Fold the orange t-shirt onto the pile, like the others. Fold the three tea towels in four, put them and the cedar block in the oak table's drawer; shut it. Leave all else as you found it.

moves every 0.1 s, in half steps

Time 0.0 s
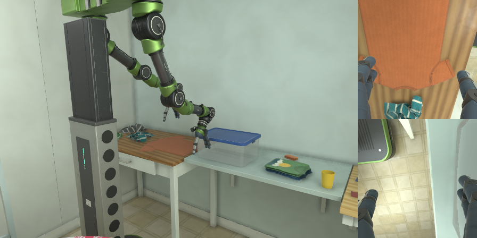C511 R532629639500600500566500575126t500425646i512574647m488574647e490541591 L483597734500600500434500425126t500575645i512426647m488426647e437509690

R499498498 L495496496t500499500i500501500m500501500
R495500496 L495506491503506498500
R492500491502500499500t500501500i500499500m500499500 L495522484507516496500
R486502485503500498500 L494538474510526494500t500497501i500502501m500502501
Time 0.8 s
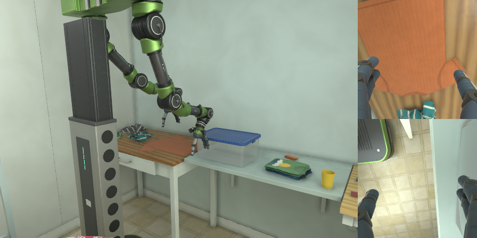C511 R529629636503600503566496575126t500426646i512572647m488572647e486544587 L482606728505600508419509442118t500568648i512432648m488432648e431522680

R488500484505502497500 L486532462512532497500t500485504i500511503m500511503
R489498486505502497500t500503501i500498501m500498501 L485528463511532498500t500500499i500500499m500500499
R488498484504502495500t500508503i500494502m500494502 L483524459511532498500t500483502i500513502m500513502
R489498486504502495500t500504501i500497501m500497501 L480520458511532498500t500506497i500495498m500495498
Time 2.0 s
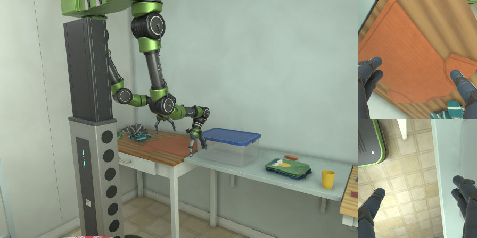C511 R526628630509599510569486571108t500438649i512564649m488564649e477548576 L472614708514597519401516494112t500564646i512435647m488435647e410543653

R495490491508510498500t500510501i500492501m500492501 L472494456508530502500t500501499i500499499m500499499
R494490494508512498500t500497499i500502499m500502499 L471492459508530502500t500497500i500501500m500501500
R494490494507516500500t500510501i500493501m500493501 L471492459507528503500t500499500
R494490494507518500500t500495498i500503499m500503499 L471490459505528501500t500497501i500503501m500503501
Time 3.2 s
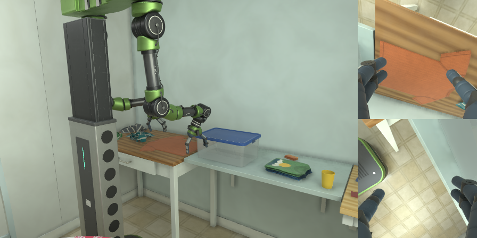C511 R524623628512597520590481539109t500437646i512563647m488563647e470549568 L460607689520596521410509543099t500558646i512442647m488442647e386549637

R497484495509532507500t500511501i500492501m500492501 L477480465504526502500t500502500
R496484493507532508500t500503501i500496501m500496501 L479480466502526503500
R497484495507534508500t500512501i500489501m500489501 L479482466503526505500t500499500i500501500m500501500
R499482494507534508500t500496499i500502499m500502499 L482480466503528505500t500496500i500503500m500503500
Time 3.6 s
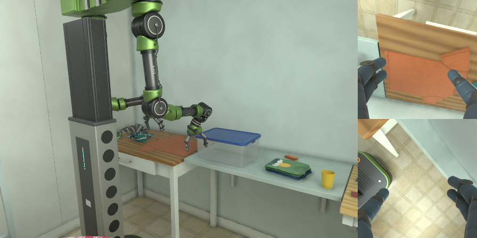C511 R524620628512597522597484520092t500446647i512555648m488555648e468549566 L456604683520596520417506556099t500559646i512442647m488442647e379549634

R499482494504534507500i500502499m500502499 L484482465503526505500t500489501i500509501m500509501
R499482491504532507500t500494498 L487482466500526504500t500496501i500504501m500504501
R499484491504532507500t500498499i500501499m500501499 L488482468500526504500t500501500i500501500m500501500
R501482490502532508500t500502500i500498500m500498500 L490482468500526504500t500504499
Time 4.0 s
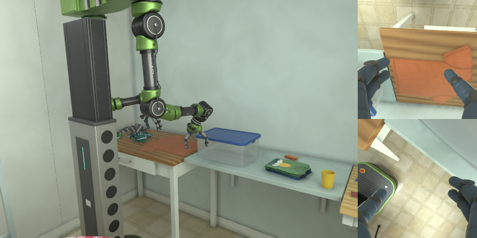C511 R524618627512597522599487502100t500440645i512558647m488558647e466549564 L454601678520596517426503568090t500554646i512447647m488447647e373549633

R501482490501532506500t500501500i500499500m500499500 L490484468500526504500
R503482489499532505500t500504500i500498500m500498500 L494486466500526504500t500498500i500501500m500501500
R502484487499530505500t500501500i500499500m500499500 L494488466499526505500t500491500i500507500m500507500
R503484486498530504500t500503500i500497500m500497500 L498488466499526505500t500496500i500503500m500503500
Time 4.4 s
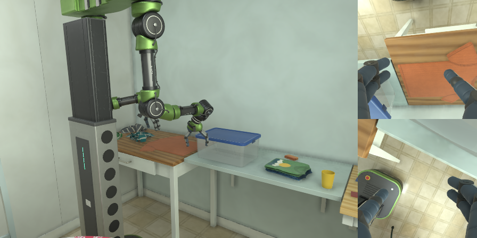C511 R525615625512597519598491484096t500443646i512556647m488556647e465549563 L454599673520597514437501578084t500551646i512450647m488450647e369548633

R502484485497528502500t500501500i500499500m500499500 L501488467499526505500t500488500i500510500m500510500
R504486484496526500500t500504500i500497500m500497500 L501490467499526505500t500503500i500498500m500498500
R506486483494526501500t500501500i500499500m500499500 L501492467499526505500t500502500i500499500m500499500
R506486483493526500500t500503500i500497500m500497500 L501492467499526505500t500505500i500496500m500496500
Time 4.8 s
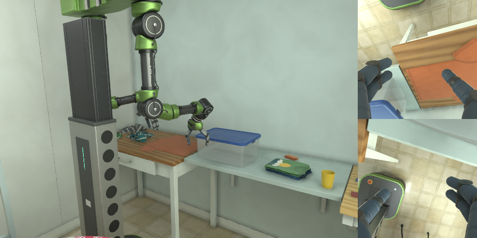C511 R526613622514598514595491469092t500445646i512554646m488554646e463549561 L454597667518598511449500586082t500550646i512451647m488451647e368548633

R506486483493528500500t500501500i500499500m500499500 L503492466499528505500t500501500i500499500m500499500
R504484484493528500500t500504500i500497500m500497500 L503490466499528505500
R504484484493528500500t500511500i500492500m500492500 L501490467499526505500
R505484485496528500500t500505500i500496500m500496500 L500492465499526505500t500497500i500502500m500502500
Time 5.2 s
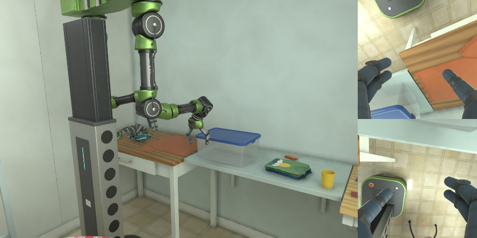C511 R527610619516598508589490455080t500452646i512549646m488549646e461549560 L455596662517598508463499593083t500551646i512450647m488450647e366548634

R505484485496530500500t500499500i500499500m500499500 L500492465499526505500t500486499i500510500m500510500
R504484484496530500500t500496500i500501500m500501500 L500492465499526505500t500494500i500504500m500504500
R503482486496532500500t500498500i500499500m500499500 L499492468499526505500t500481498i500516499m500516499
R503482486496532500500i500499500m500499500 L498492466499526505500t500506500i500498500m500498500
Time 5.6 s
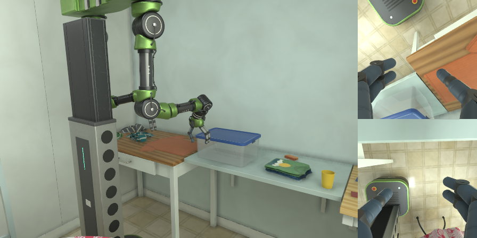C511 R528608617516599503579489440082t500450646i512549646m488549646e460549560 L455595656514599505477499597059t500537645i512461647m488461647e365548635

R503482489496532500500 L498492466499526505500t500503500i500501500m500501500
R503482489497532502500t500504500i500497500m500497500 L498492466499526505500t500510500i500493500m500493500
R503482489497532502500t500512500i500491500m500491500 L498494466500526504500t500501500i500499500m500499500
R503482489499534503500t500506500i500495500m500495500 L498494466501526506500t500502500i500498500m500498500
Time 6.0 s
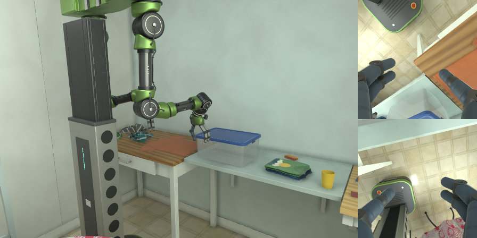C511 R529605615515599498567488427070t500457646i512544646m488544646e459549559 L455594651511599503492498600070t500544645i512457647m488457647e364547636

R502482492499534503500t500517498i500486499m500486499 L498494466501526506500t500499500i500500499m500500499
R500482493499534503500t500497500i500502500m500502500 L497494467500526504500t500501500i500500499m500500499
R500480496499534503500t500498500i500500501m500500501 L497494467499526505500t500499500i500501500m500501500
R498480497502536503500t500492501i500505501m500505501 L497494467499526505500
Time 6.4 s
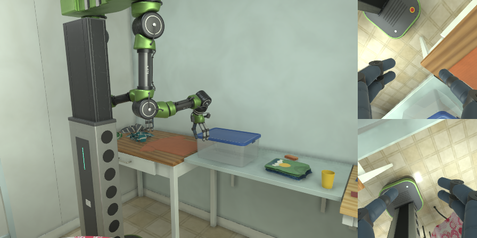C511 R529602614512599494552489415066t500459645i512541647m488541647e457549558 L454593645508600501507498600070t500544645i512457646m488457646e363547638

R499478498502536503500t500498500i500501500m500501500 L496494465500526504500
R500478500503536505500t500499500 L496496465500526504500t500497500i500503500m500503500
R498478501503536505500t500501500 L496496465500526504500t500489499i500509500m500509500
R499478503505536504500t500503500i500498500m500498500 L496498465500526504500t500494500i500505500m500505500
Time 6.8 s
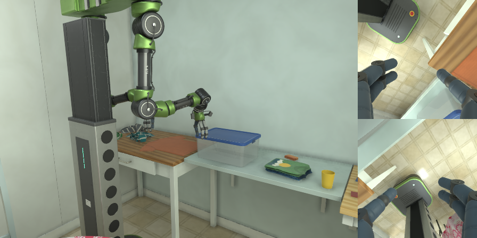C511 R529599614508599494533492406067t500457646i512542647m488542647e456549558 L454592640506600501522498598059t500538645i512462647m488462647e363547639

R498478504506536506500t500509499i500494499m500494499 L496498465501526506500t500484498i500513499m500513499
R499476505506536506500t500505500i500496500m500496500 L495498464501526506500t500504500i500498500m500498500
R498476508507536508500t500514498i500488499m500488499 L495498464499526505500t500502500i500500501m500500501
R496476509509536507500t500498500i500500501m500500501 L493498465499526505500t500508501i500495500m500495500
